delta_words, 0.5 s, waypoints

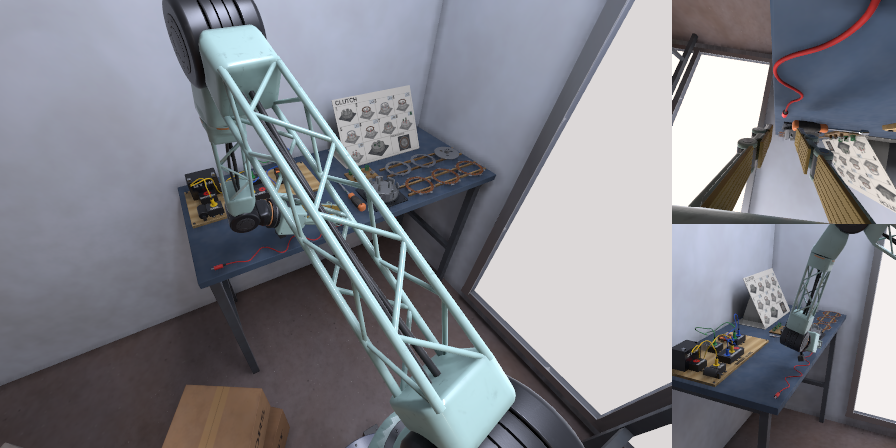R 8 680 783, 81 38 44, -48 0 88, 45. Base. Camera 744, 0 68 73, 100 0 0

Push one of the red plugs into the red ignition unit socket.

R right 24 down 42 away 11 cw 2 tipleft 1 close 23 B500500500
